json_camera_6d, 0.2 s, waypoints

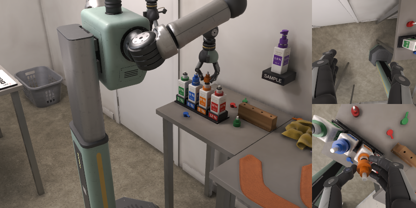R 250 -128 1610, 3 87 49, 98 7 -18, 32, tips 0 -25 145, 23 21 146, 0 24 147, -23 20 146. L -18 -400 1890, 3 88 48, 48 41 -78, 126, tips 0 76 145, 23 -74 147, 0 -74 147, -23 -74 147. Base. Camera 1720, -3 -87 -48
{"right": {"position": [0.250, -0.128, 1.610], "rotation": [0.194, -0.484, 0.854, 0.981, 0.071, -0.183], "gripper": 0.032, "thumb": [0.000, -0.025, 0.145], "index": [0.023, 0.021, 0.146], "middle": [0.000, 0.024, 0.147], "ring": [-0.023, 0.020, 0.146]}, "left": {"position": [-0.018, -0.400, 1.890], "rotation": [0.877, -0.255, 0.407, 0.479, 0.410, -0.777], "gripper": 0.126, "thumb": [0.000, 0.076, 0.145], "index": [0.023, -0.074, 0.147], "middle": [0.000, -0.074, 0.147], "ring": [-0.023, -0.074, 0.147]}, "base": [0.000, 0.000, 0.000]}

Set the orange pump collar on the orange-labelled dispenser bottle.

{"right": {"position": [0.250, -0.120, 1.615], "rotation": [0.194, -0.485, 0.853, 0.981, 0.071, -0.183], "gripper": 0.016, "thumb": [0.000, -0.017, 0.143], "index": [0.023, 0.018, 0.146], "middle": [0.000, 0.016, 0.145], "ring": [-0.023, 0.017, 0.146]}, "left": {"position": [-0.018, -0.400, 1.890], "rotation": [0.877, -0.255, 0.406, 0.479, 0.411, -0.776], "gripper": 0.126, "thumb": [0.000, 0.076, 0.145], "index": [0.023, -0.074, 0.147], "middle": [0.000, -0.074, 0.147], "ring": [-0.023, -0.074, 0.147]}, "base": [0.000, 0.000, 0.000]}
